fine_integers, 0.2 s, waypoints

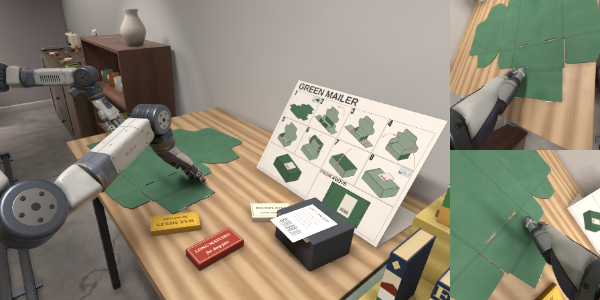R 587 -90 821, -27 -13 -95, 87 40 -30, 29, tips 55 104 75, 26 141 101, 5 154 101, -17 145 97, -40 121 88. L 458 381 822, -25 18 -95, -78 55 31, 31, tips 56 -104 74, 27 -144 96, 4 -155 100, -17 -142 101, -39 -120 88. Base. Camera 433 -816 1293, 37 82 -44, 91 -41 0
58683,-9041,82055,-15899,-24965,3875,2879,5546,10370,7488,2616,14067,10056,457,15432,10057,-1749,14497,9698,-3960,12120,8755,45778,38097,82186,13665,-26336,-4190,3088,5565,-10362,7404,2662,-14381,9641,388,-15521,10023,-1704,-14196,10133,-3924,-12045,8841,0,0,0

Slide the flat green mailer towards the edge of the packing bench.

54790,-8614,81861,-16258,-24575,3966,2781,5553,10415,7516,2650,14249,9794,590,15182,10374,-1755,14499,9695,-3996,12223,8481,43649,38961,82086,13222,-26609,-4234,2927,5567,-10365,7397,2652,-14353,9677,488,-15121,10423,-1729,-14500,9727,-4028,-12291,8507,1,-2,1
